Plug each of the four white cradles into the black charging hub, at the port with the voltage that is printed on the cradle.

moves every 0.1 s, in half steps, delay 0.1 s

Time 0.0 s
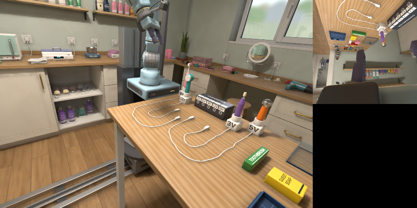C525 R499505417547584471540509591072e492438507

hold
B500497500
B500490500
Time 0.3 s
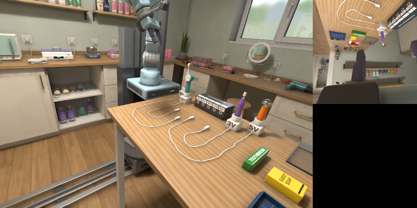C525 R499505417547584471540509591072e492438507

B500480500
B500470500
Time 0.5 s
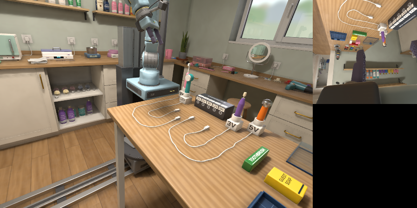C525 R497505416547584471540509591072e490438506

B500461500
B500454500
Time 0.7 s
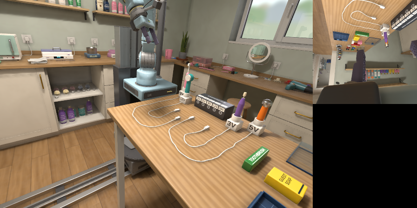C525 R491505411547584471540509591072e485438503

B500447500
B500441500
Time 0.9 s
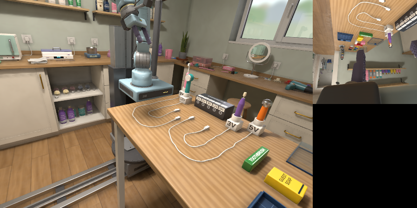C525 R482505405547584471540509591072e477438497

B500438500
B500435500
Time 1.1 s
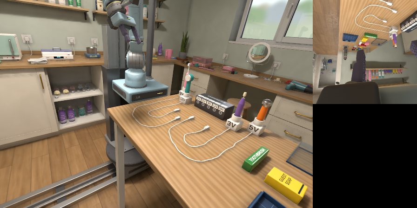C525 R471505398547584471540509591072e467438490

B500435500
B500436500
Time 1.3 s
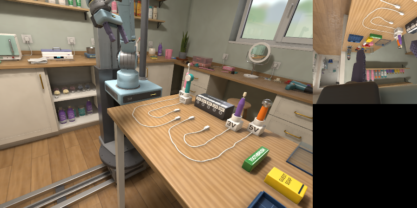C525 R459505389547584471540509591072e455438482

B500438500
B500443500
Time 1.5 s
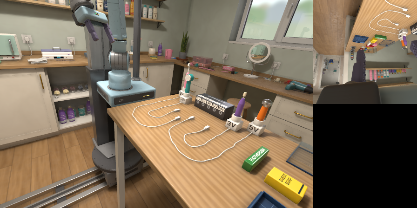C525 R447505381547584471540509591072e443438473

B500447500
B500453500
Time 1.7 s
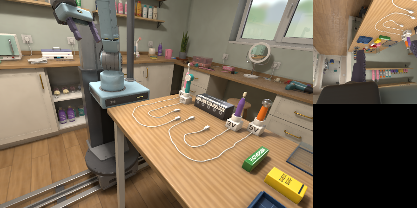C525 R438505374547584471540509591072e433438466

B500461500
B500470500
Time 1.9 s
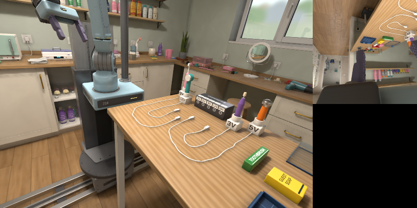C525 R429505368547584471540509591072e424438460

B501480500
B500490500
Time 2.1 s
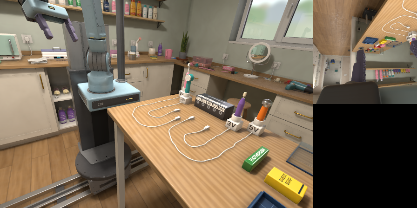C525 R424505364547583471540509591072e418438455

hold
hold
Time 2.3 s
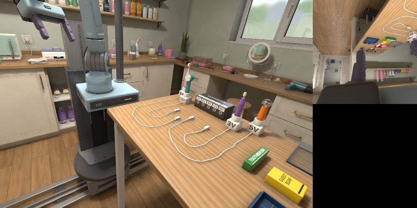C525 R423505364547584471540509591072e416438454

hold
hold
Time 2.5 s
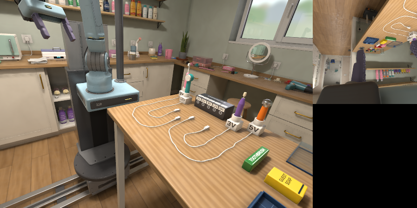C525 R424505364547584471540509591072e416438454

hold
hold
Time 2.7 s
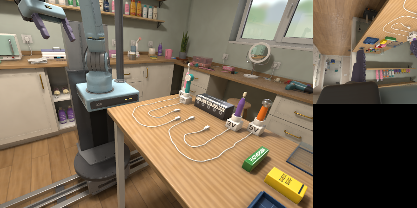C525 R423505364547584471540509591072e416438454

R515506506493482505500
R534514511484462512500
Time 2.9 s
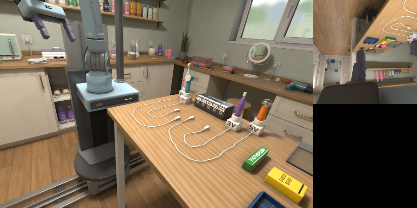C525 R424505364547584471539510592072e416438454

R557524518477442519500
R572532524469424525500
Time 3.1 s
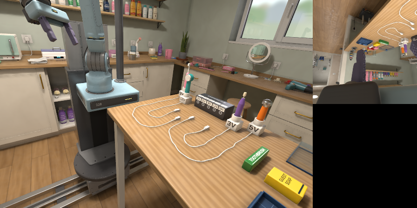C525 R428507365547584473521519596072e417438455

R587540530467414525500
R594544533469414525500
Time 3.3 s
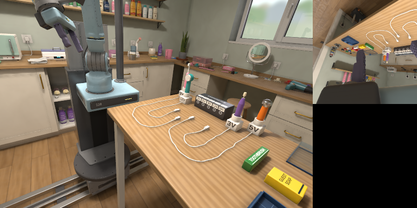C525 R437511368546586477489532594072e418438455

R596546533471414522500
R594546533470414518500
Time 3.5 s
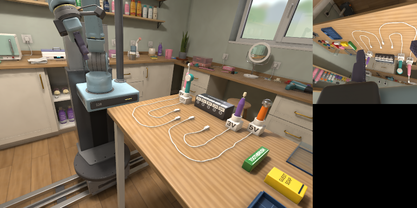C525 R448516372544588482456539581072e419438455

R596548535470412516500
R596548535472410514500
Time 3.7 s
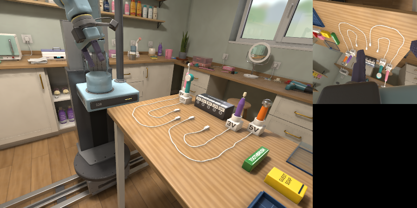C525 R458521375543589486430543557072e421439453

R592548533473412512500
R592550533473410510460
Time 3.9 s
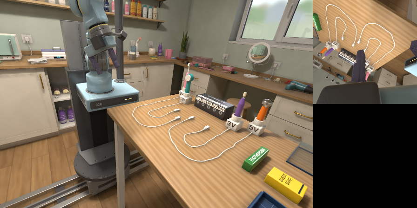C525 R468526379542590491413543525072e424439450

R592550533473410508460
R590552534475410506460
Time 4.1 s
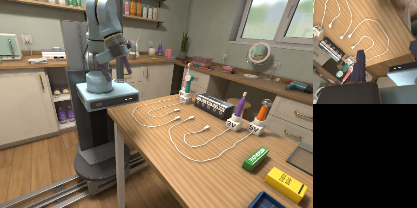C525 R479532383541591496409540489067e427440446

R588554534474412504460
R590558534476410499500
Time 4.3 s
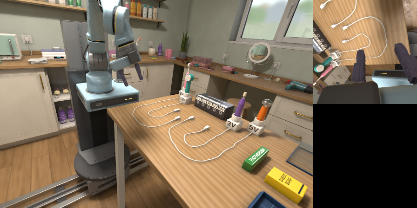C525 R489538386539592501418536456041e431442441

R588560534475408497500
R586562534477408495500
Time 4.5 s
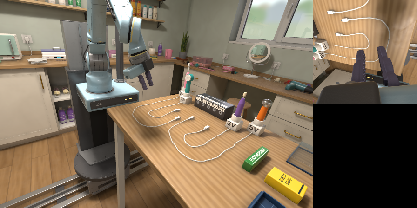C525 R498545390538592506438530427021e436445435

R582564535477410493500
R577568533479410491500
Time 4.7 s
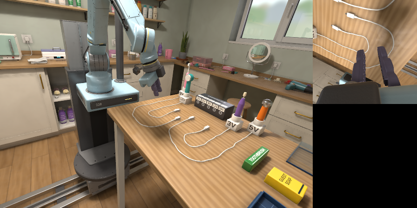C525 R508552394536593511468523408021e441449428

R574574534478410489500
R567576531480412487500
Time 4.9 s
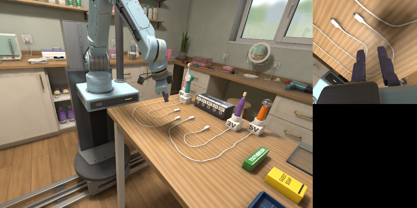C525 R516559397534593516502516401021e446455421

R552570527482422488500
R537560519486436488500
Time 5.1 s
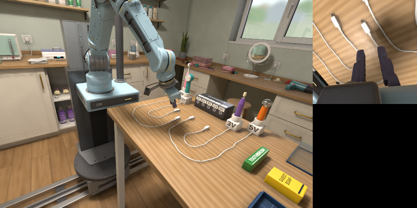C525 R524568401532592520535508407021e452462413

R522542513491456491500
R511528507495474495500
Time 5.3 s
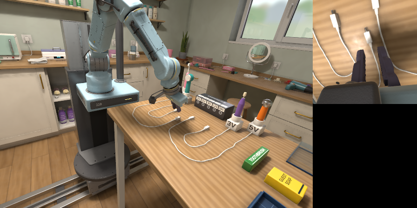C525 R527574403531592523555502416021e456468408

R505514505
R500504500500498498500
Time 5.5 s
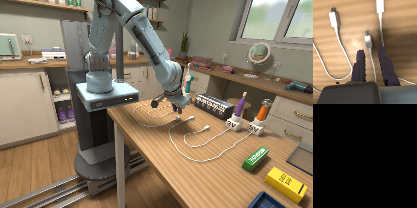C525 R528576404531592524561500421021e457471405

hold
hold
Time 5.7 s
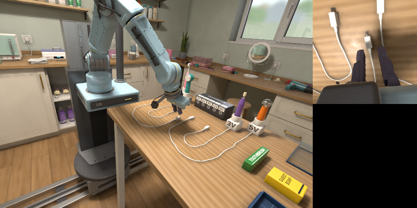C525 R528576404531592524562500421021e457472405

R501522504
R501544510500500502500
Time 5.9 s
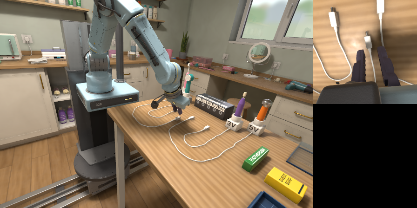C525 R528577404531592524562500421021e457472405

R507546509
R509536509
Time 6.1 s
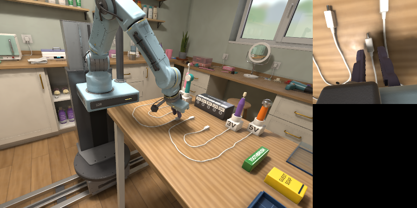C525 R528582405530592524562501421021e459474403

R507522505
R503510504500500500479
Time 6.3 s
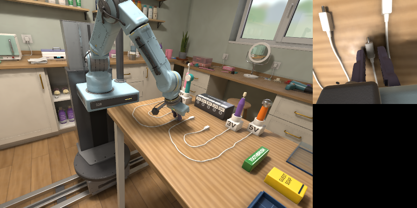C525 R529586406530592524562501421021e461477402

R502504502
hold
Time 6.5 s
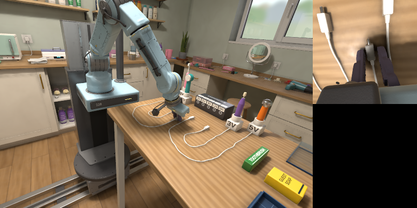C525 R530587406530592524562501421017e462478402

hold
hold
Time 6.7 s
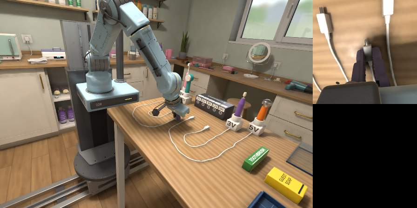C525 R530587406530592524562501421012e462478402

hold
hold
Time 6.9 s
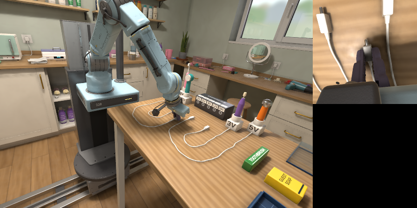C525 R530587406530592524562501421012e462478402

R502486500
R508470501
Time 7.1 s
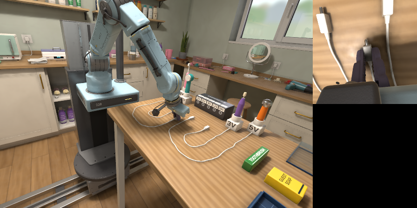C525 R530587406530592524562501421011e462478402

R531466508500502500500
R557474518
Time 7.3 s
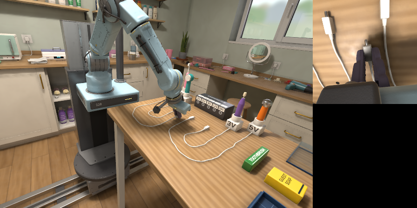C525 R531583406530592524561501421011e462476403

R575482528498502500500
R584488535498504500500
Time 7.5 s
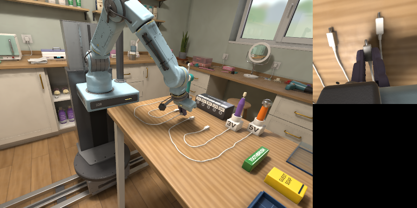C525 R539580408530592524561501421011e465476406

R585496541
R585502541500502500500
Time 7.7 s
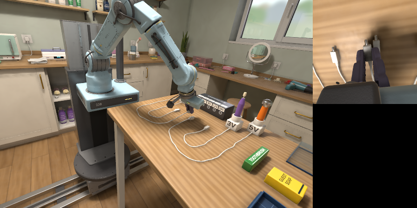C525 R548579412531592523560500420011e471477410

R575502542500504500500
R564502537
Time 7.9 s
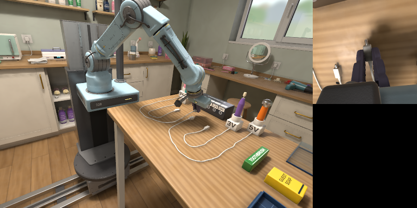C525 R557579417531592523559500419011e478480414

R549502529
R533502522500502498500
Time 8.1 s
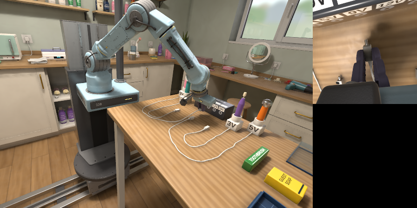C525 R564579421531592523558500419011e483482418

R516502512
hold
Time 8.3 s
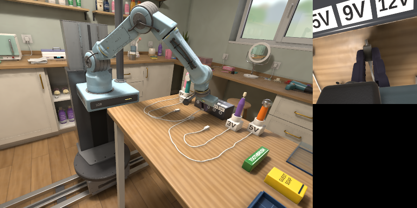C525 R567580423532592522558500418011e486483420

hold
hold
R507498507
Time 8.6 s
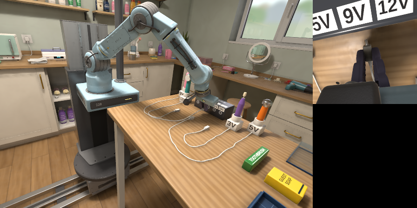C525 R567580423532592522558500418011e487483420

R516496514
R516496514
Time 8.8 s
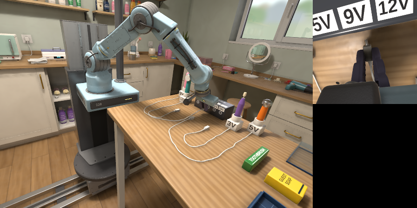C525 R567579423532592522558500418011e487484420

R511498508
R511500508
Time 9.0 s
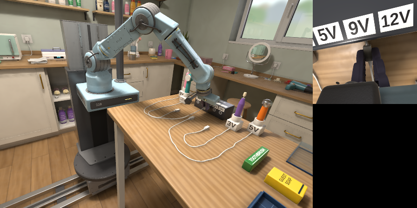C525 R569579425532592522558500418011e488484422

R516500512
R520500515
